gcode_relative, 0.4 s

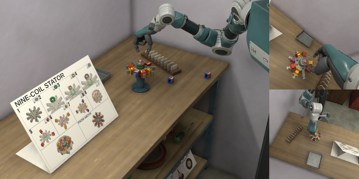R 376 -489 996, 4 3 -100, 67 -75 0, 21, tips 15 22 124, 15 72 126, 6 44 72, -10 41 63, -21 39 58. Base. Camera 895 1049 1858, -25 -80 -55, -95 30 -1

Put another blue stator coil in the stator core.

G91 G1 X-70.8 Y0.3 Z-45.9 A4.1 B-4.7 C-3.3 S20.9
M100 (middle) 0.0 -0.2 1.0
M100 (ring) 0.0 -0.7 1.0
M100 (little) -0.4 0.0 1.0
